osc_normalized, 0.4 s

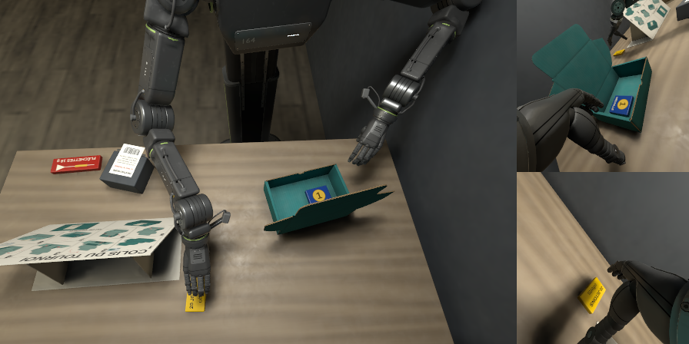R 591 -290 98, 3 -15 -99, 100 -6 4, 81, tips 13 -24 96, 17 102 96, 3 103 96, -11 104 94, -24 100 76. L 363 231 160, 1 -12 -99, -77 63 -8, 77, tips 12 6 104, 17 -84 105, 3 -84 105, -11 -85 102, -23 -81 89. Base. Camera 675 -186 829, -41 13 -90, 23 97 4

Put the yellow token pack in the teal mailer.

[0.277, -0.174, -0.222, -0.030, 0.064, -0.202, -0.99, 0.000, -0.007, -0.001, 0.000, 0.002, 0.005, 0.000, 0.000, 0.000, 0.000, 0.000, 0.000, 0.000, 0.000, 0.000, 0.003, 0.000, -0.001, 0.000, 0.000, 0.000, -0.91, 0.000, 0.000, 0.000, 0.000, 0.000, 0.000, 0.000, 0.000, 0.000, 0.000, 0.000, 0.000, 0.000, 0.000, 0.000, 0.000, 0.000, 0.000]
